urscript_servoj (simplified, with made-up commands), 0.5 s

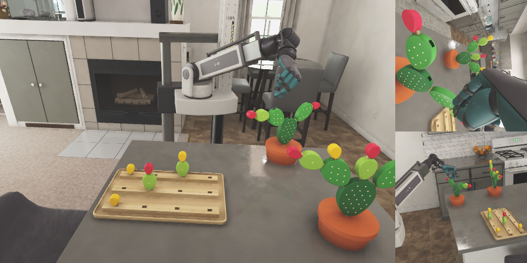R joints -34 113 65 -39 -81 -2, 604 210 252, 18 -57 -80, 95 30 -1, 0, tips 16 43 121, 24 54 121, 7 52 122, -8 30 70, -18 31 63. Torso joints 625. Base. Camera 1416 -187 507, -89 12 -43, 13 99 2
servoj([-0.5874, 1.9710, 0.065, -0.6846, -1.4138, -0.0318])
rq_move(255)
set_thumb([0.016, 0.043, 0.121])
set_index([0.024, 0.054, 0.121])
set_middle([0.007, 0.052, 0.122])
set_ring([-0.008, 0.030, 0.070])
set_little([-0.018, 0.031, 0.063])
set_torso([0.625])
set_base([0.000, 0.000, 0.0000])

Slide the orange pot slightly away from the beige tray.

servoj([-0.8542, 1.8617, 0.042, -0.9292, -1.4693, 0.0436])
set_thumb([0.016, 0.045, 0.120])
set_index([0.023, 0.053, 0.121])
set_middle([0.006, 0.051, 0.122])
set_ring([-0.009, 0.030, 0.070])
set_little([-0.017, 0.031, 0.064])
set_base([0.000, 0.000, 0.0001])
